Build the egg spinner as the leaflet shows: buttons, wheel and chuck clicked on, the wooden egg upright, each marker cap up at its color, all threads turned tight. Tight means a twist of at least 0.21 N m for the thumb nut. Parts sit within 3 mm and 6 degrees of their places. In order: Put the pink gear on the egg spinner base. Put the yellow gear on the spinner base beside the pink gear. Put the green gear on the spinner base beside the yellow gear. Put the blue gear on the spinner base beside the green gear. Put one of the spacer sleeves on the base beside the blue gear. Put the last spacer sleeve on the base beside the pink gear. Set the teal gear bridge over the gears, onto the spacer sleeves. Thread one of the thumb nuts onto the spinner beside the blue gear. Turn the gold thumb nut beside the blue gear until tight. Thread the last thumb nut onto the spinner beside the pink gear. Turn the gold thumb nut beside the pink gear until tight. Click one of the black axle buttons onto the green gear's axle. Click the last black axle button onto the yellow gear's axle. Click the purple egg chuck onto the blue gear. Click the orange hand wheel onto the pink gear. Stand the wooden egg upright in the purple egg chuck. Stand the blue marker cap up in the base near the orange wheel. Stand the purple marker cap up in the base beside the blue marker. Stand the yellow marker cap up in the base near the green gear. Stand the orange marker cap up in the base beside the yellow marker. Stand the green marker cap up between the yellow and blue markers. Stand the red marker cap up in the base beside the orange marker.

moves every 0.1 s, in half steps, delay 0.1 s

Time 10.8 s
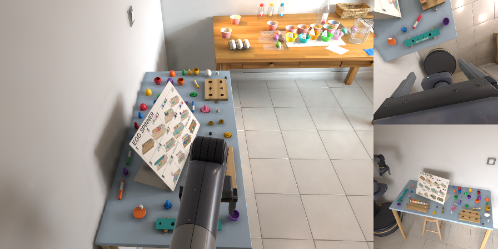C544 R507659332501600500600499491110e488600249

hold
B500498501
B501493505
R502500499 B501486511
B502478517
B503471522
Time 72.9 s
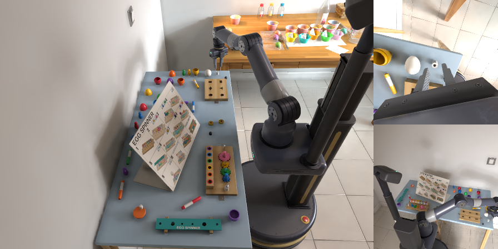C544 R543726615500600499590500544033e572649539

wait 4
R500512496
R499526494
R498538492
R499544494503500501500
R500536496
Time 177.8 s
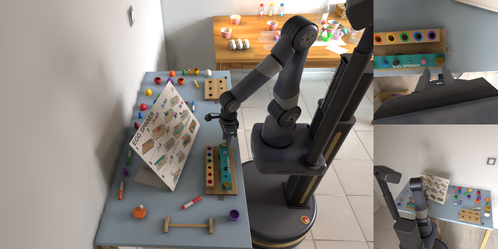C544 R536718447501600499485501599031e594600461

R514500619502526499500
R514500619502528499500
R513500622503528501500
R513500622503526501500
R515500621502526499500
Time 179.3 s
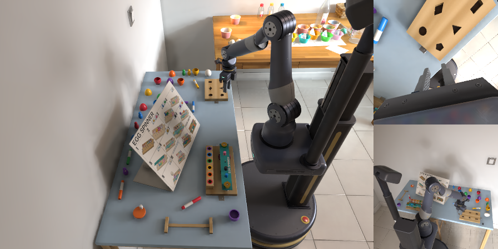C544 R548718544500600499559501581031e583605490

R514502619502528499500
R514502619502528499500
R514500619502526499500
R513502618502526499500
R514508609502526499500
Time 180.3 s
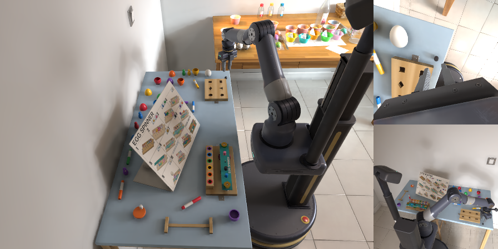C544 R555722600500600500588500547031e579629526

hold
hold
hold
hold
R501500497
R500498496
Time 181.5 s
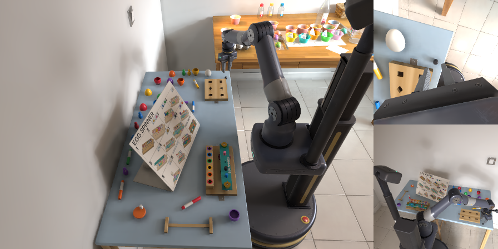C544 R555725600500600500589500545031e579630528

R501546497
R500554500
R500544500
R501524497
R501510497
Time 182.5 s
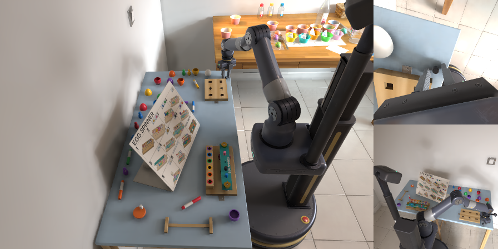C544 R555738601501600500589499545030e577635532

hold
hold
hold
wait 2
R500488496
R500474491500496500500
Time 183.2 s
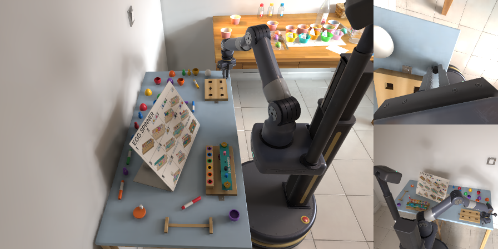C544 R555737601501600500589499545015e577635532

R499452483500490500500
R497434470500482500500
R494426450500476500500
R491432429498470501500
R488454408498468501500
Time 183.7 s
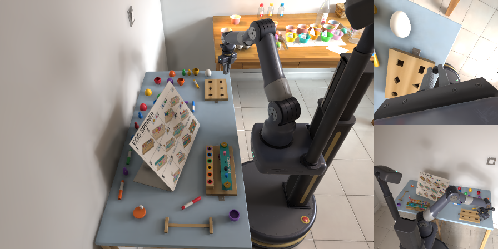C544 R554722592500600501581499558015e579626523

R488474395500468500500
R485488383500466500500
R485496379498466501500
R485498379498466501500
R485498379500466500500
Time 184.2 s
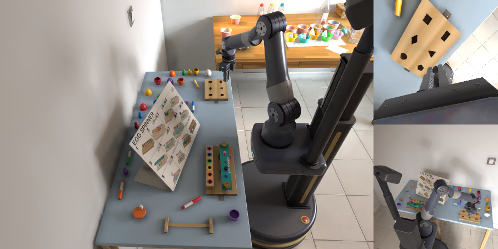C544 R550717562500600501559499581015e581611502

R487498378499466498500
R487500378497466499500
R485500379498468501500
R483498380498468501500
R484498377498466501500
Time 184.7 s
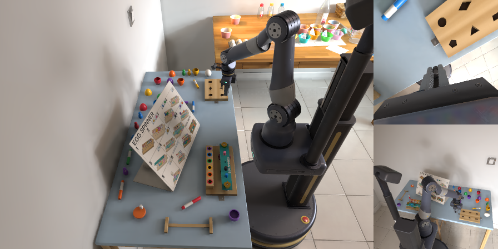C544 R546717528500600501530499595015e585603482

R485500379498466501500
R485500379498466501500
R484498382498466501500
R484498382498468501500
R483500380498466501500
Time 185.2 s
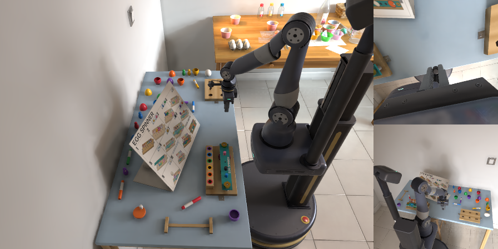C544 R541717495500600501498499600015e594600467

R482500378497466499500
R482498378497466499500
R483498380498468501500
R482498378498466501500
R482500378497466499500
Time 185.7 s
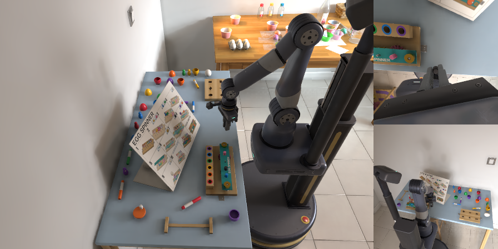C544 R537717462499600502466498594015e598600463

R483502380497468499500
R482506382498468501500
R483512389498468501500
R485520408497474499500
R487526431497480499500
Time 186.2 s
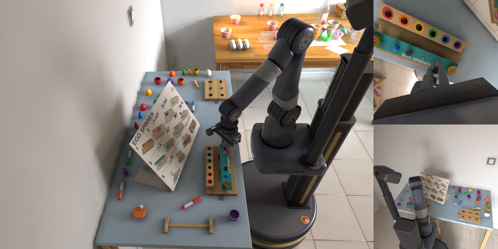C544 R533719431499600502439498579015e588601457

R491522458497488499500
R495516480
R497508495498498501500
hold
R501500502
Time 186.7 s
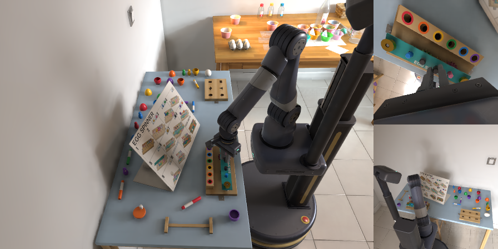C544 R532724423499600500433499574015e581603451

hold
hold
hold
R499500503
R500500504
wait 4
R500502500
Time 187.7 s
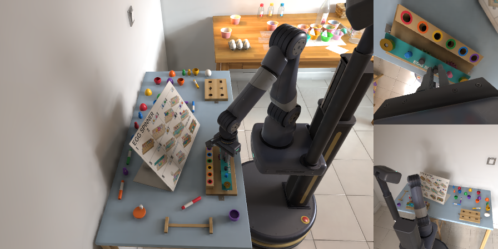C544 R532724423499600500433499574015e581603451

R502506499
R503508501
R501510502
R499510503
R501510502
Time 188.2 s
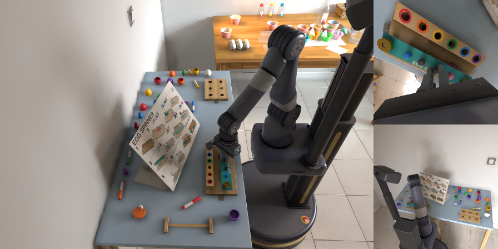C544 R532726423499600500433499574015e579603450

R501508502
R500508500
R500510500
hold
hold
R499504503
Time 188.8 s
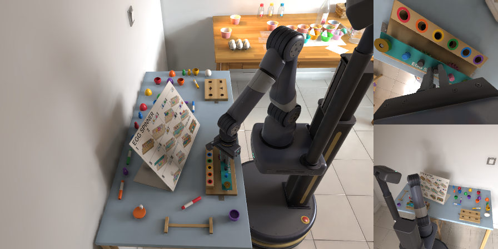C544 R532728423499600500433499574015e578603450

R499500503
R498496501
R500492500
hold
hold
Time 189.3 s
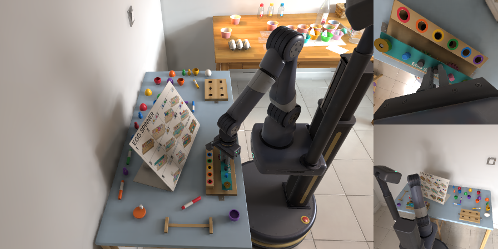C544 R532728423499600501433499574015e578603450

hold
hold
hold
R501498502
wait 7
R501500502500500500512
hold
hold
hold
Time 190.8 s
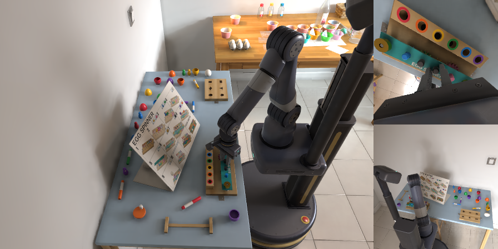C544 R532728423499600500433499574026e578603450

R500496500
R500482500
R500470496500498500500
R501464478500496500500
R501466455500494500500
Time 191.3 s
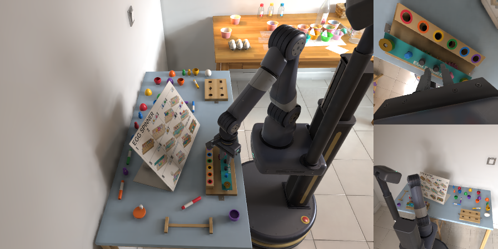C544 R532724422499600500433499574027e581603451

R504472429500490500500
R503480408500488500529
R502490393499488498500
R503498384499488498500
R505500380500486500500
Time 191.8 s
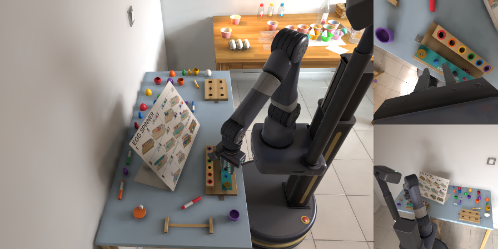C544 R532718401499600501426499568038e580604444

R505502380498486501500
R503506388497488499500
R502514402497488499500
R503522426497490499500
R502524448498494501500
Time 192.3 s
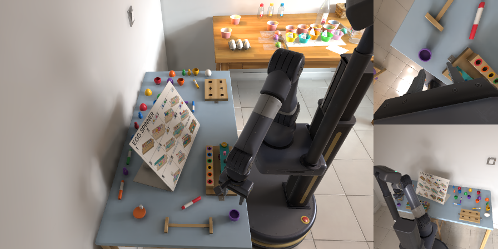C544 R533719370499600501419499558056e574612426

R500522476498496501500
R499516494
R500508500
hold
hold
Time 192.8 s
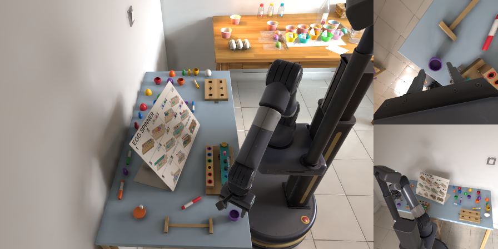C544 R533725363499600500417499555056e572616420

R501500502
R501510502
R501524502
R501534502
R501538502499500498500
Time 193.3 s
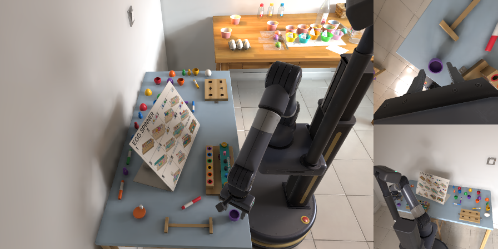C544 R533728363499600500417499555056e571617418

R501532502
R502518504
R501508502
hold
hold
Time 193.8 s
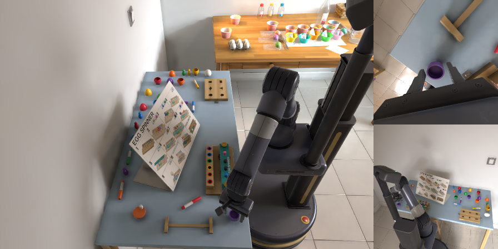C544 R533734363500600500417500555056e569620416

R501498502500500500460
R501498502500500500460
R501498502500500500460
R501498502500500500460
R501498502500500500490
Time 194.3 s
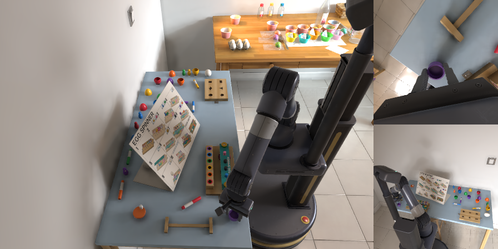C544 R533734363500600500417500555040e569620415

R501498502500500500490
R501498502500500500490
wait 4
R500490504
R500480509500502500500
R499462522500506500500
R497450537500508500500
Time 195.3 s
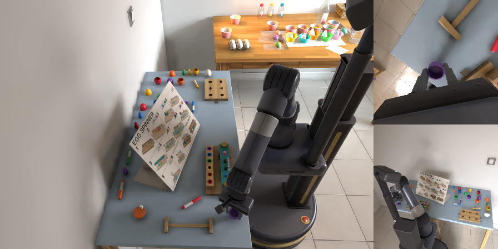C544 R533731364500600500417500556039e569619417

R496440553500510500500
R498442570500514500500
R496452586500516500500
R494468596500518500500
R493486598500516500500
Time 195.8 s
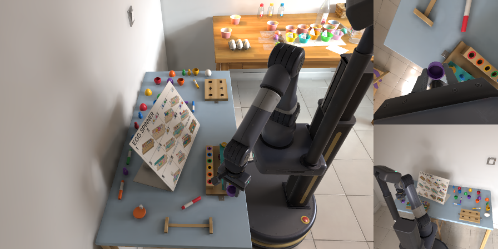C544 R532717382500600499425501566039e575609432

R494500596503514501500
R496506580503512501500
R497510559500510500500
R497510537500506500500
R500508518
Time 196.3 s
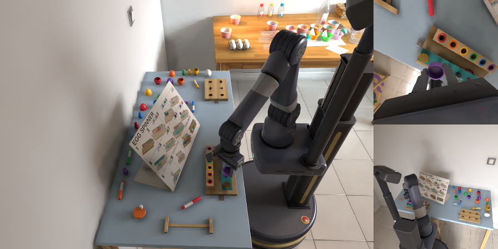C544 R531718403500600499433501575039e579604444

R501504506
hold
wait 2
R498502501
R498504501
R501508502
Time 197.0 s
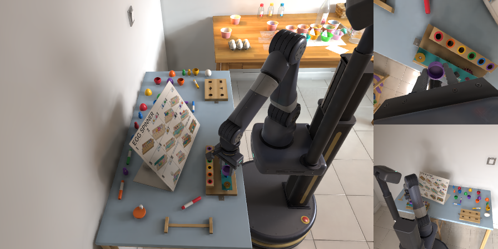C544 R531719404500600500434500575039e579604445

R501508502
R501508502
R501508502
R501512502
R498516501
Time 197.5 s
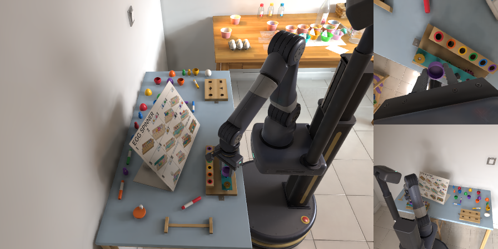C544 R531721404500600500434500575039e578605444

R500510500
R501508502
R501510502
R501514502
R501516502
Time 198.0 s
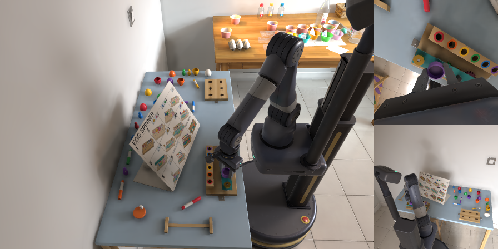C544 R530723404500600499434500575039e576605443

R501518502
hold
R498500501
hold
hold
hold
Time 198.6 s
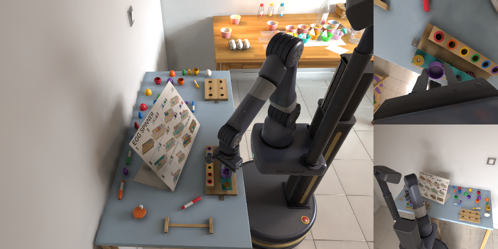C544 R531724404500600500434500575039e576605443

hold
hold
R501496502
R501492502
hold
hold
hold
hold
hold
R501498502
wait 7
R501498502500500500513
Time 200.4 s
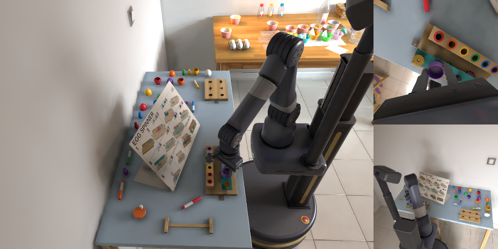C544 R531723404500600500434500575039e577605443

hold
hold
R501500502
R501498502
R496488500
R488476497498502501500
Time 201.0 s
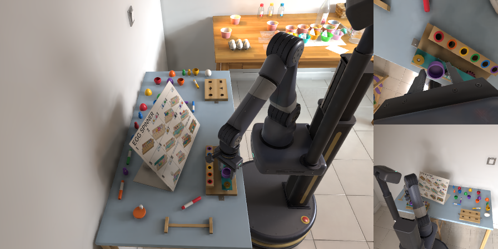C544 R531723404500600500434500575052e577605443

R473466490497504504500
R456460486497506504500
R433462476498508505500
R415470469498510505512
R401482465496512506500
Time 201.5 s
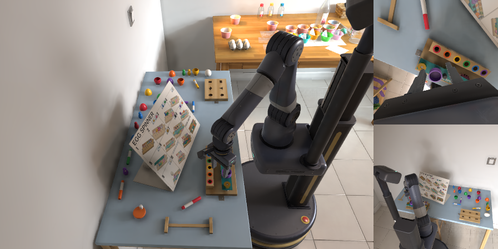C544 R521714400497600498437500578052e576605443

R395494461494512507500
R393498460495512509500
R391500461495512509500
R393500460495512509500
R393500460495512509500
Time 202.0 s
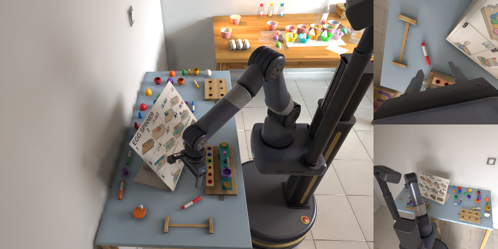C544 R492712390491599495446499584064e559614435

R391498461495512509500
R393498460495512509500
R393502460495512509500
R396510463494512507500
R404522466494512507500
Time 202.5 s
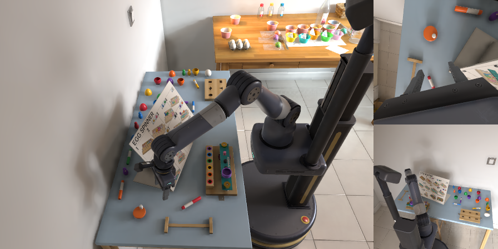C544 R462712379483598493456499590064e541632426

R419534470497510508500
R441542477497508508500
R462542485496506506500
R479530492497504504500
R490518498
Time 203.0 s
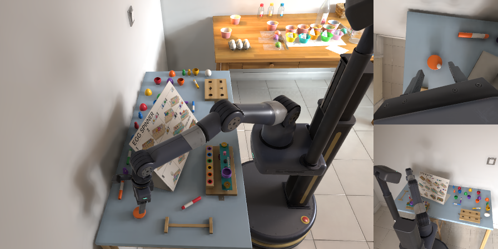C544 R442722371478597492465500594064e528656419

R498508501
hold
hold
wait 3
R504496503
hold
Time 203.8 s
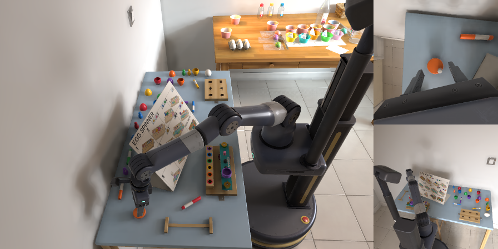C544 R441724371477597492465500594064e527659419

hold
R503500501
R502512499500498500500
R501526497500496500500
R501538497500496500500
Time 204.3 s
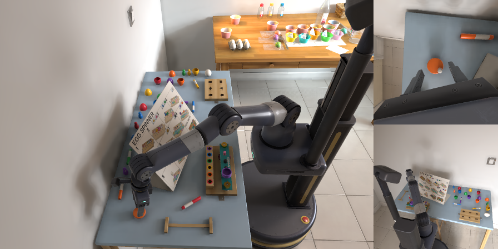C544 R441725371477597492465500594064e527659419

R503544496500494500500
R502534499
R503520501
R503508501
hold
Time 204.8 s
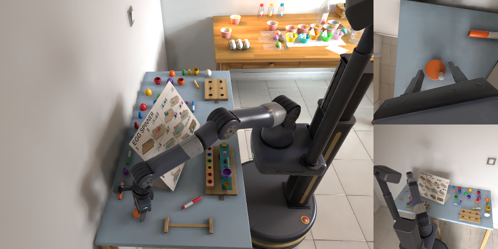C544 R441735370478597491461500592064e526663418

R501498502
R501496502498500501460
R501496502498500501460
R501496502500500500460
R503498501500500500460
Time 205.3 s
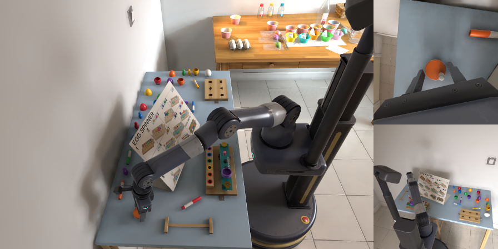C544 R441735370477597490461500592055e526663418

R503500501500500500490
R503498501500500500490
R501498502500500500490
hold
hold
hold
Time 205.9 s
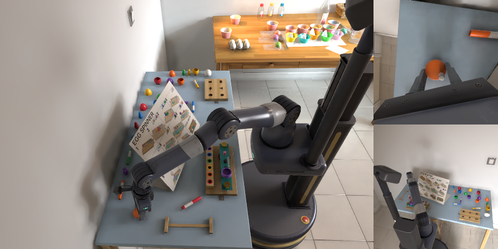C544 R441735370478597491461500592048e526663418

hold
R506490504
R512478507500498500500
R524460513500496500500
R536446521500492500500
R554434530500488500500
R567434539500488500500
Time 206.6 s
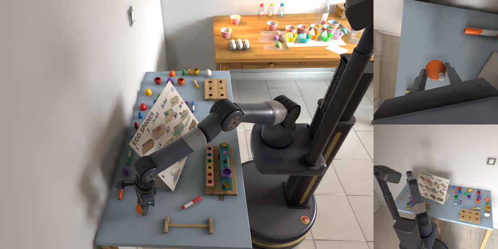C544 R446728372478597490458500591048e530652420

R579442545501486497500
R589458549501484497500
R595476552501484497500
R600488557499484498500
R602496556500484500500
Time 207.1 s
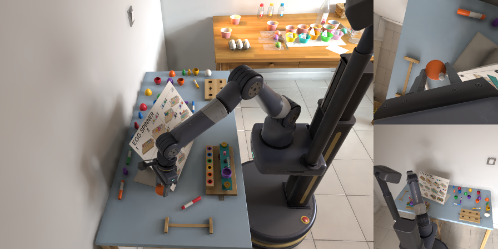C544 R467715384480597487446500584048e546625431

R604500557502484499500
R602506556501484497500
R599510555499484498500
R587512549499486498500
R572512541500488500500
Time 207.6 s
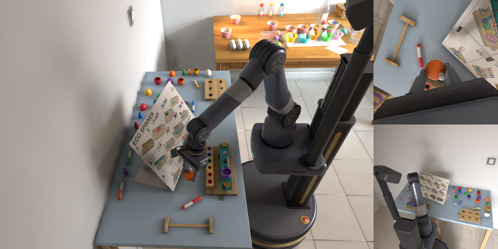C544 R495716399482597483434501575048e565609442

R551510529500492500500
R531506519
R516502510501498497500
hold
hold
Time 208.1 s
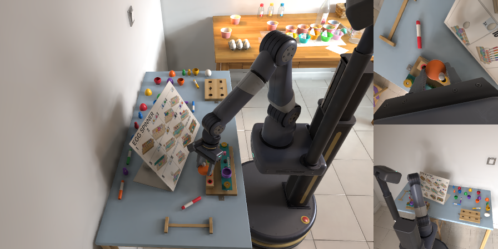C544 R507719406484597482429501570048e572606447

hold
hold
hold
R498500501
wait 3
B501496500
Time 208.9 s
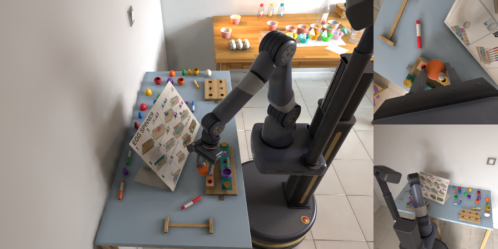C544 R507719406484597483429501570048e572606447

B505485500
B508473500
B509469501
B506478501
hold
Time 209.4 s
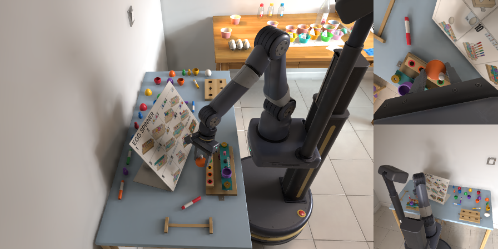C544 R504719417484597482429501570048e570606457

hold
hold
hold
hold
R512496507
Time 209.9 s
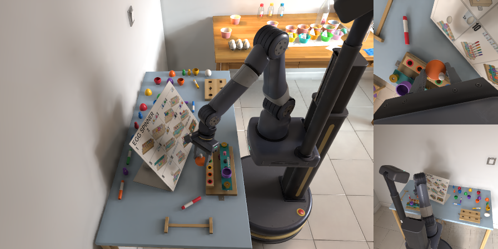C544 R504719417484597483429501570048e569606459

R526496517
R548494531
R566494542
R581494550
R587498554
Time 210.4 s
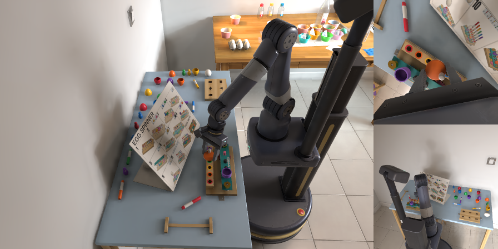C544 R516718424484597482429501570048e577603463

R575506547
R558510535
R534512521
R517510512
hold
